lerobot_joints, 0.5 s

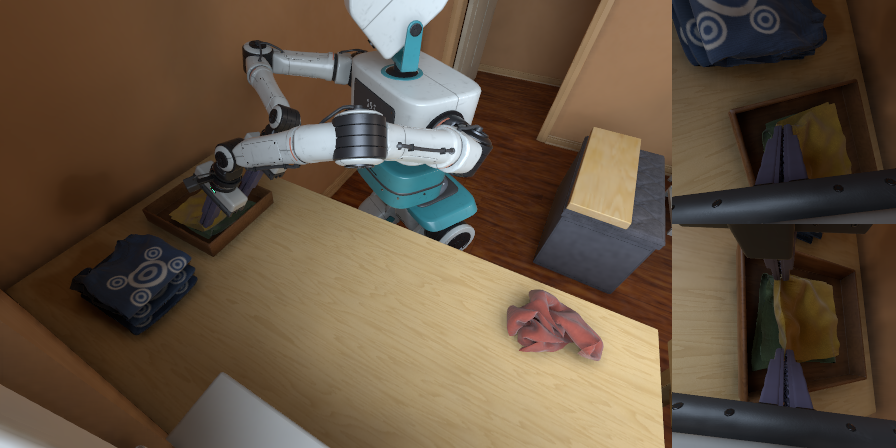R joints 99 22 -99 113 -115 93 -116, 495 -88 59, 51 -18 -84, 35 -85 40, 3. L joints 116 10 -127 80 -69 38 -88, 611 -15 57, 39 -31 -87, 40 -79 46, 2. Torso joints 206. Base. Camera 568 709 690, -29 -64 -71, -91 41 0
{"right_j1.pos": 99.4, "right_j2.pos": 22.0, "right_j3.pos": -98.7, "right_j4.pos": 112.8, "right_j5.pos": -114.8, "right_j6.pos": 93.2, "right_j7.pos": -116.4, "right_grip.pos": 2, "left_j1.pos": 115.6, "left_j2.pos": 10.2, "left_j3.pos": -127.4, "left_j4.pos": 80.1, "left_j5.pos": -69.4, "left_j6.pos": 37.8, "left_j7.pos": -88.0, "left_grip.pos": 1, "t1.pos": 206.2, "forward.pos": 0.0, "left.pos": 0.0, "turn_left.pos": 0.0}

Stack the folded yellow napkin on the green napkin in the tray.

{"right_j1.pos": 98.3, "right_j2.pos": 20.9, "right_j3.pos": -99.6, "right_j4.pos": 112.7, "right_j5.pos": -116.1, "right_j6.pos": 93.0, "right_j7.pos": -114.9, "right_grip.pos": 0, "left_j1.pos": 114.9, "left_j2.pos": 10.5, "left_j3.pos": -128.3, "left_j4.pos": 80.9, "left_j5.pos": -70.4, "left_j6.pos": 36.8, "left_j7.pos": -87.3, "left_grip.pos": 0, "t1.pos": 206.2, "forward.pos": 0.0, "left.pos": 0.0, "turn_left.pos": 0.0}
